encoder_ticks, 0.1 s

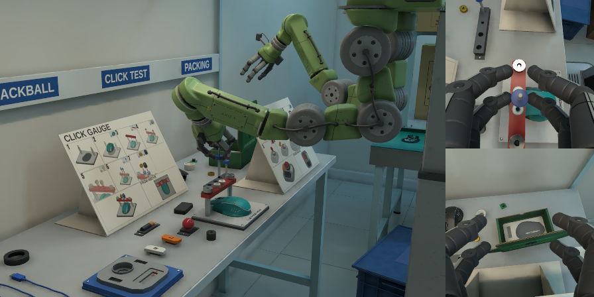R joints 22 -2 79 66 57 -128 125, 603 -351 365, 67 -6 -74, -9 -100 0, 74, tips 18 -45 146, 18 45 147, -18 45 147, -18 -45 147. L joints 14 -16 86 38 108 -152 67, 488 139 188, -2 -66 -75, -100 0 3, 15, tips 19 16 146, 18 -16 147, -18 -17 147, -18 17 147. Torso joints 715. Base. Camera -142 1380 562, 43 -86 -25, -89 -45 1
2294,2029,2944,2798,2694,597,3473,74,18,-45,146,18,45,147,-18,45,147,-18,-45,147,2213,1866,3030,2481,3272,317,2805,15,19,16,146,18,-16,147,-18,-17,147,-18,17,147,715,0,0,2048

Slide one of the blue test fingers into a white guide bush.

2293,2029,2944,2798,2694,597,3474,75,18,-45,146,18,45,147,-18,45,147,-18,-45,147,2189,1865,3011,2496,3249,347,2802,15,19,15,147,18,-16,147,-18,-9,144,-18,8,144,715,0,0,2048
